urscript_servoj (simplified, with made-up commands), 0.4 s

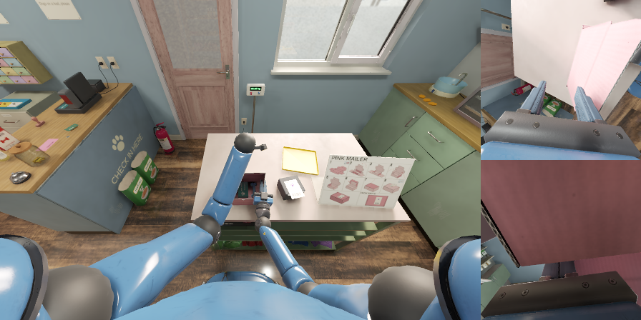R joints -22 -4 75 -127 -35 134, 576 -123 984, 100 -9 5, 8 100 5, 7. L joints -28 30 97 -17 -105 114, 608 1 1148, 44 8 -89, -90 -3 -44, 56. Torso joints 816. Base. Head 0 50. Camera 107 0 1738, 64 0 -77, 0 -100 0
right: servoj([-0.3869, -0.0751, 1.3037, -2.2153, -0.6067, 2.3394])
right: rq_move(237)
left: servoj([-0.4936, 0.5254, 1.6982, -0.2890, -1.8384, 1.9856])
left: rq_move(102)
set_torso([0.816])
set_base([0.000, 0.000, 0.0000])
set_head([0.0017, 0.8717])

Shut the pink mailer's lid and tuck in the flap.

right: servoj([-0.3879, -0.0702, 1.2962, -2.2097, -0.6122, 2.3293])
right: rq_move(254)
left: servoj([-0.5391, 0.4540, 1.7441, -0.2011, -1.8609, 2.0306])
set_base([0.000, 0.000, 0.0001])
set_head([0.0028, 0.8719])
